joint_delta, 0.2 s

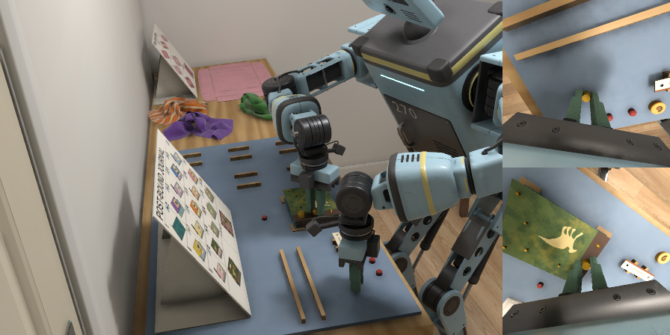R joints 110 2 -85 84 80 -93 55, 477 63 54, 0 0 -100, -43 90 0, 16. L joints 122 52 -107 95 -90 76 -4, 538 319 24, 0 1 -100, -73 -68 -1, 16. Torso joints 375. Base. Camera 1072 1084 763, -35 -83 -44, -90 43 -9

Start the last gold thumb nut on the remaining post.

R482498521500479482781493 L500500500500500500500493 B500500500
